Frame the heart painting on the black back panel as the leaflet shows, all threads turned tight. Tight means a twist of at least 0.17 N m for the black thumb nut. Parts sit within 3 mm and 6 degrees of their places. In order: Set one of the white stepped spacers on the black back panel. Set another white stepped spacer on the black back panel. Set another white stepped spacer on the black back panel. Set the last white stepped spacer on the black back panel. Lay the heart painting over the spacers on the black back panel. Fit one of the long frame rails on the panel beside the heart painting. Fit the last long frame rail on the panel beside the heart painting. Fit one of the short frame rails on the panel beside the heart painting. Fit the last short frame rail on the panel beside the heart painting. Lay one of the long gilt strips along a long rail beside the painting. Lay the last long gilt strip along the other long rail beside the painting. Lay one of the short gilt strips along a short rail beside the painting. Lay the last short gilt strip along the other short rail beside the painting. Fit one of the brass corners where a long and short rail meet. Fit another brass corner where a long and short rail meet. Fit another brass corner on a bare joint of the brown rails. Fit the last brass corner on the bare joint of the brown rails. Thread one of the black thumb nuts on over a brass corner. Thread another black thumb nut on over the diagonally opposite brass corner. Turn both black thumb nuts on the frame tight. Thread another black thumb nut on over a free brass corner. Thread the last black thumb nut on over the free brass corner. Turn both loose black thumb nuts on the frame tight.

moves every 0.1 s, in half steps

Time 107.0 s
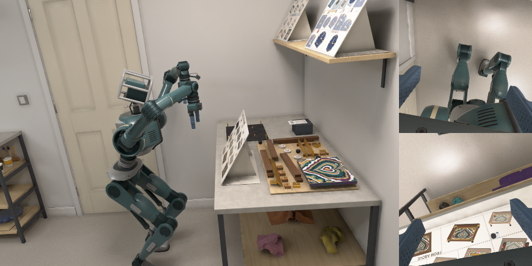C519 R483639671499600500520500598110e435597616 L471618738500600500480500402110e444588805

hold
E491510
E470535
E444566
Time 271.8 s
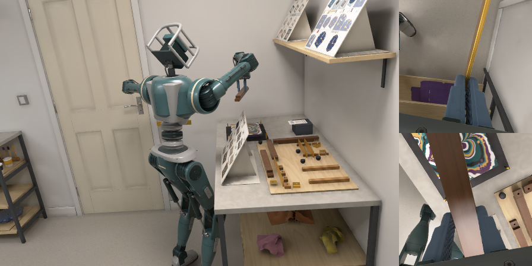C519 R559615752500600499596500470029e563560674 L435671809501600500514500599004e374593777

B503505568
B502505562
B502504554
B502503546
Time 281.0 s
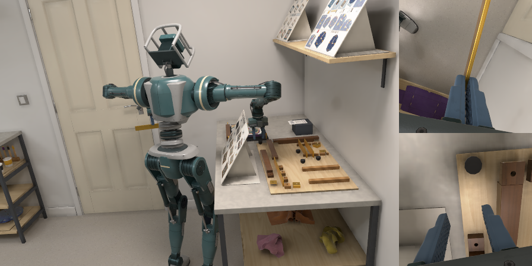C519 R575679696499600500600501508042e584592632 L401671803500600500490500600004e346593755

R498502413500498500500
R498502441
R497502472498498501500
R499500491
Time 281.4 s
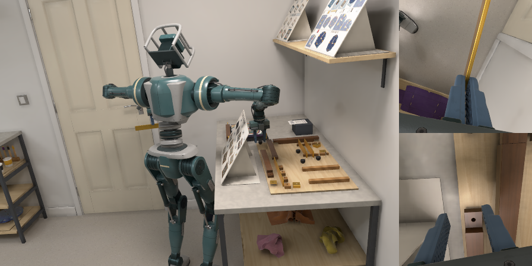C519 R575679685499600500600501510042e578593617 L401671803500600500490500600004e346593755

hold
hold
B499499499
B492495491
B479488477
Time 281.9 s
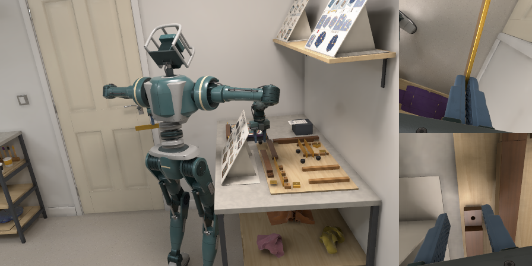C519 R575679683499600499600501509042e578593615 L402671803500600500491500600004e347593755

B466481464
B458476456
B458476456
B466480464
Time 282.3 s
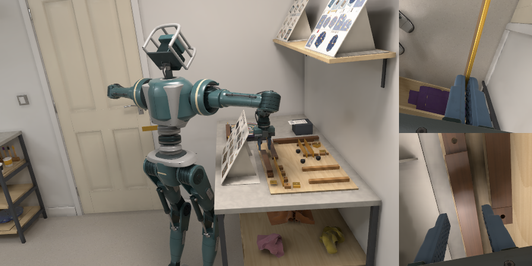C519 R575679650499600500600501497042e570593582 L417671789500600500503500600004e357593748

B479488478
hold
hold
hold
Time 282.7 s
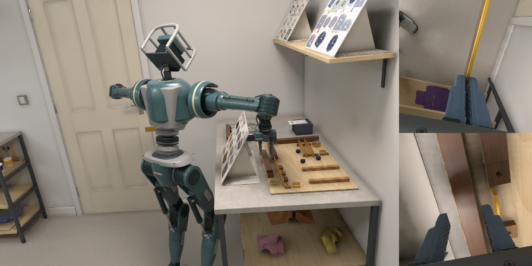C519 R574679639499600500600501493042e566593572 L422671784500600500507500600004e360593746

hold
hold
hold
hold
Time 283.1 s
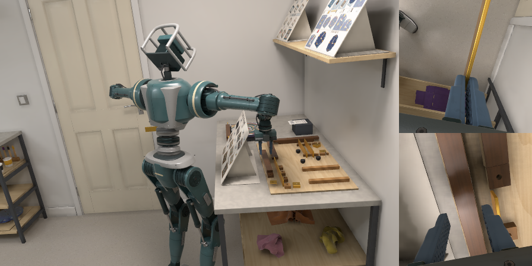C519 R574679640499600500600501493042e566593572 L422671785500600500507500600004e360593746

hold
hold
R502514499499500498500
R504526499
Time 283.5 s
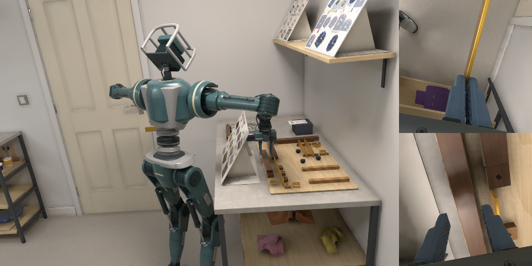C519 R574680639499600499600501493042e566593573 L422671785500600500507500600004e360593746

R504532499499500498500
R503530500
R500524500
R500518500
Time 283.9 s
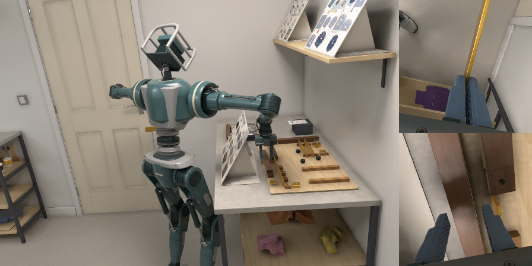C519 R575686639500600499600500493042e568594576 L422671785500600500507500600004e360593746

R500510500
R502504499
hold
R500500500
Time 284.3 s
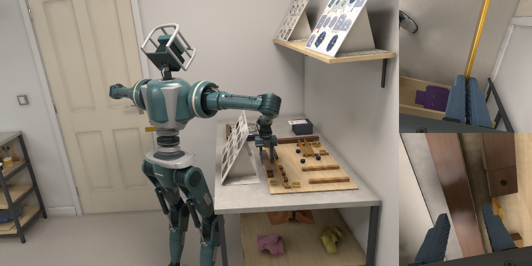C519 R575688639500600499600500493042e569594576 L422671785500600500507500600004e360593746

R498500501500500500477
hold
R500500500
hold
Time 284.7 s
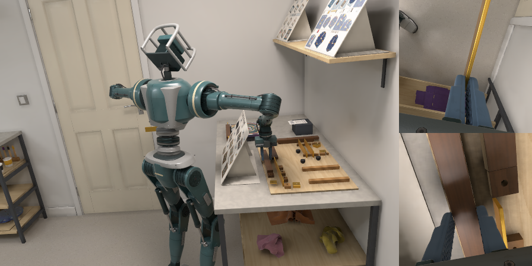C519 R575688639500600499600500493030e569594576 L422671785500600500507500600004e360593746

hold
hold
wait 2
R500476503
R502450512
